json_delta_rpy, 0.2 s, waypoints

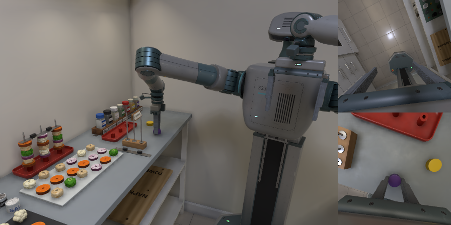R 195 -588 23, 0 0 -100, -89 -46 0, 43. L 350 95 329, 0 0 -100, 0 -100 0, 128. Base. Camera 1161 208 563, -76 -56 -32, -60 80 2

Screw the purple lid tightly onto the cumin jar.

{"right": {"position": {"x": -25.2, "y": -44.5, "z": 25.0}, "rotation": {"roll": 0.0, "pitch": 0.1, "yaw": 8.5}, "grip": 0.29}, "left": {"position": {"x": -0.4, "y": -0.1, "z": 0.1}, "rotation": {"roll": 0.0, "pitch": -0.1, "yaw": 0.0}}, "base": {"forward": -0.5, "left": 0.1, "turn_left": 0.0}}
